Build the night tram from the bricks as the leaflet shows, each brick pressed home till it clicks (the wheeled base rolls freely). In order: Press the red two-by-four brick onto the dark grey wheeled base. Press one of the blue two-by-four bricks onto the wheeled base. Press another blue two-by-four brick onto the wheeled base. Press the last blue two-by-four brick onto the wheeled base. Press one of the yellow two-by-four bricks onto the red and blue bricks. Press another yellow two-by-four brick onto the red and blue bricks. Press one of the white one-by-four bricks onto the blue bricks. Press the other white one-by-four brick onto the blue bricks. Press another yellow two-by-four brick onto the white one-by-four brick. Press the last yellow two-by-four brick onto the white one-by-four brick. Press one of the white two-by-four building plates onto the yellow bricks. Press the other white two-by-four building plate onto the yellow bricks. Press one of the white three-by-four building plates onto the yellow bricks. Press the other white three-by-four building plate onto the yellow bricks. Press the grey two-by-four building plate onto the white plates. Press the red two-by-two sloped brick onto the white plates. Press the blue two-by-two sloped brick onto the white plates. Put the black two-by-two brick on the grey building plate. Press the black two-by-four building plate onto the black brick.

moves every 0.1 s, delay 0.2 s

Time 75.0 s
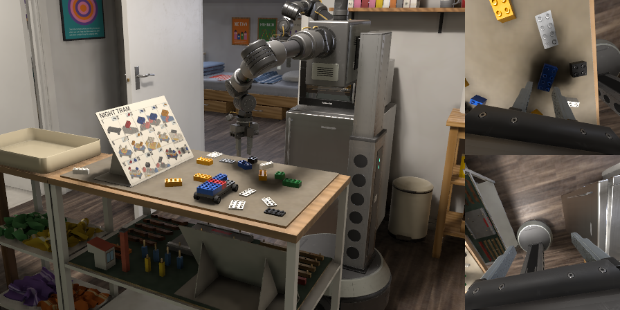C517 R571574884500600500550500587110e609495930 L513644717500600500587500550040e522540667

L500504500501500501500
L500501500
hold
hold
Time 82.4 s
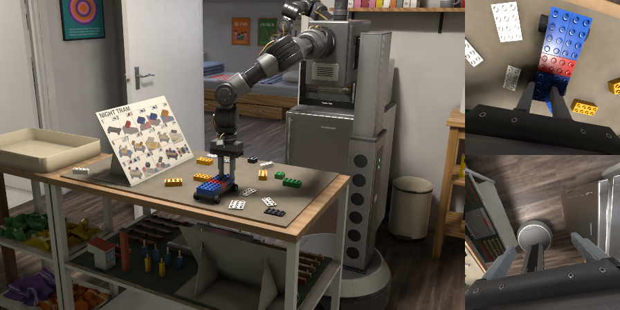C517 R571574884500600500550500587110e609495930 L495643650500600500412500548032e544535653

L500493499
L501495500
hold
hold
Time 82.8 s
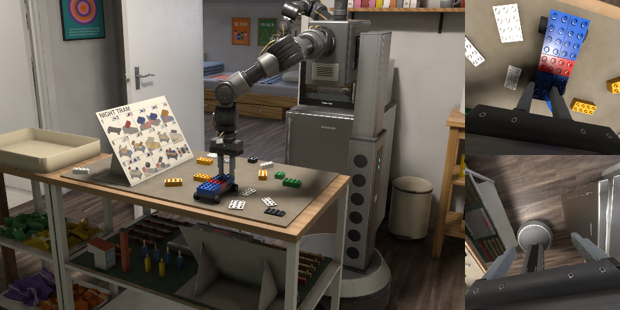C517 R570574884500600500550500587110e609495930 L495641650500600500412500548032e545534653

L500500500500500500482
hold
hold
hold
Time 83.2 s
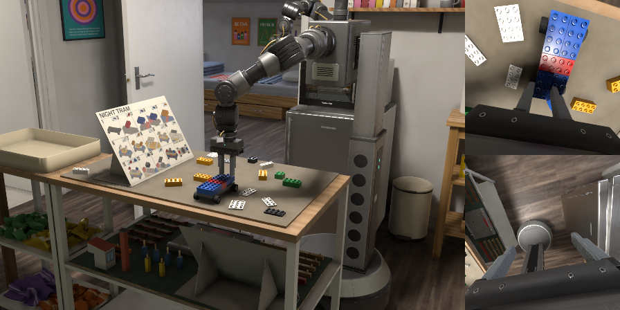C517 R571574884500600500550500587110e609495930 L496640650500600500412500548032e545534653

hold
L500502500
L500504500
L500507500
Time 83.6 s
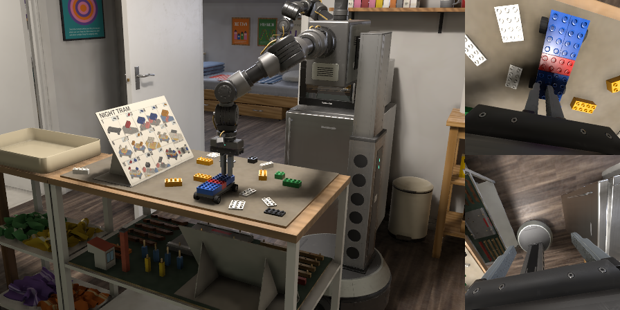C517 R571574884500600500550500587110e609495930 L496641650500600500412500548014e545534653

L500508500
L500509500
L500512499
L499514499
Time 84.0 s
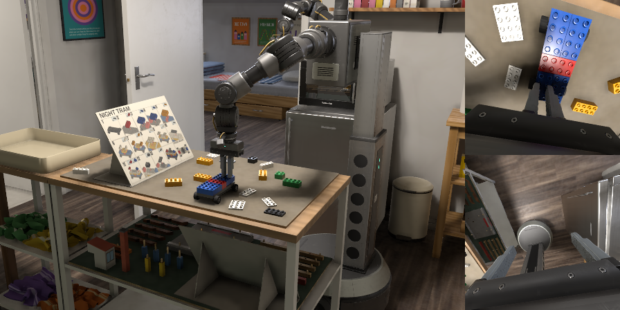C517 R571574884500600500550500587110e609495930 L496642650500600500412500548014e544535653

hold
L499508498
L499504498
L500502499
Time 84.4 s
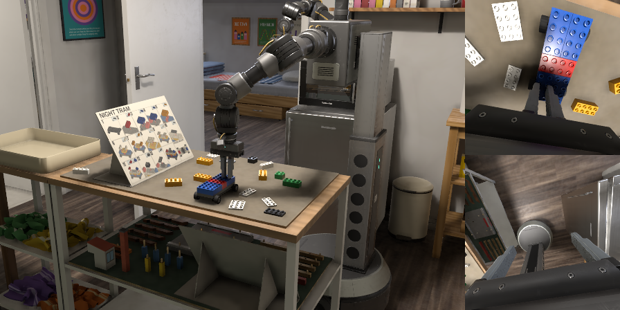C517 R571574885500600500550500587110e609495930 L496643650500600500412500548014e543535653

L500501500
hold
hold
hold
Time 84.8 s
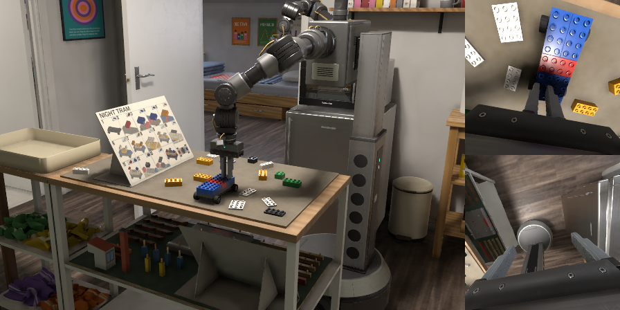C517 R571574884500600500550500587110e609495930 L496643650500600500412500548014e544535653

hold
hold
L500498500
L500494500
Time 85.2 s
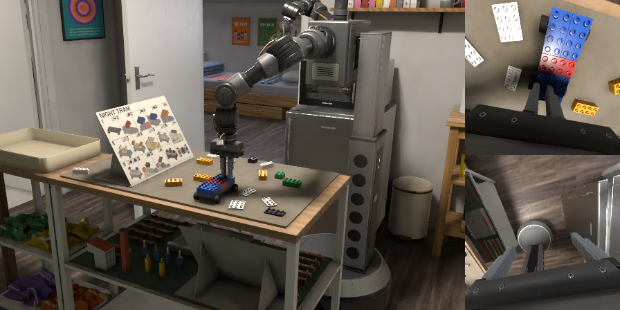C517 R571574884500600500550500587110e609495930 L496643650500600500412500548014e544535653

L499489501
L498486503500501500540
L494489508500501500540
L488494515500501500540
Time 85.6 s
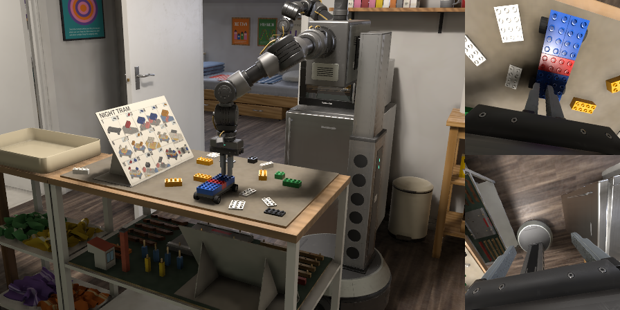C517 R570574884500600500550500587110e609495930 L495640650500600500412500548014e545534653

L480499524500501500540
L473500531500501500537
L467502538500501500500
L466504542500502500500
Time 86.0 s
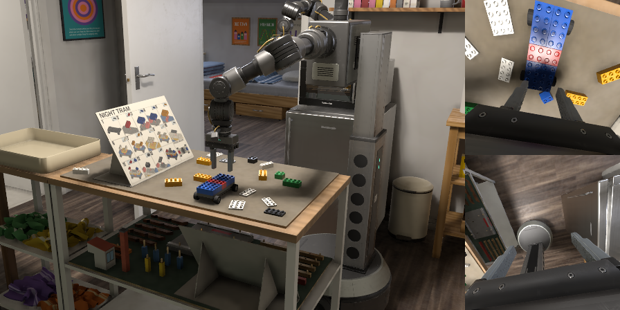C517 R571574884500600500550500587110e609495930 L490638657500600500413500549063e542534654

L468509539
L473514533500502500500
L480519524
L487520516e479505517
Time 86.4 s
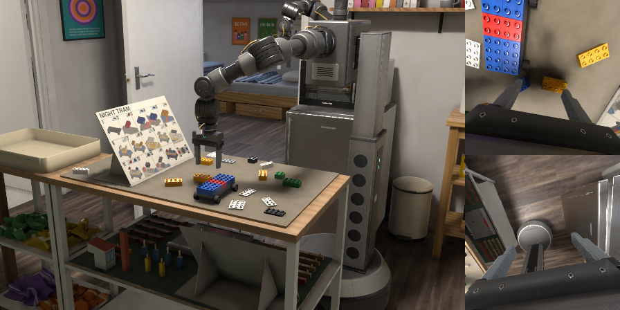C517 R571574884500600500550500587110e609495930 L477640673500600500414500551079e529536662

L494516508
L497510503
hold
hold
